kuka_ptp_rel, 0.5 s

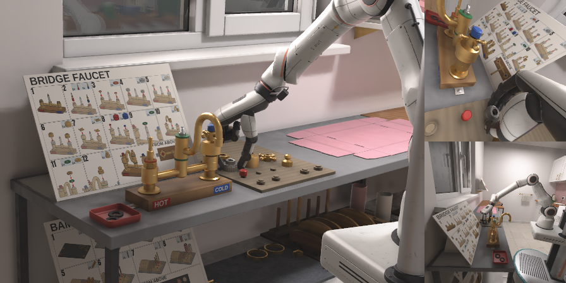R joints -3 31 95 34 53 -106, 669 161 30, -1 1 -100, 45 89 0, 30, tips 21 39 177, 34 90 179, 9 90 178, -14 57 86, -30 57 78. Torso joints 407. Base. Camera -927 921 559, 88 -39 -26, -39 -92 4

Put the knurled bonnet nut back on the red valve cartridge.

PTP_REL {A1 -0.11, A2 -1.83, A3 -0.53, A4 -2.21, A5 1.82, A6 1.96}
GRIP(14.9)
SET_ring({ring_x -1.0, ring_y 0.6, ring_z -3.8})
SET_little({little_x -1.6, little_y 1.7, little_z -4.9})
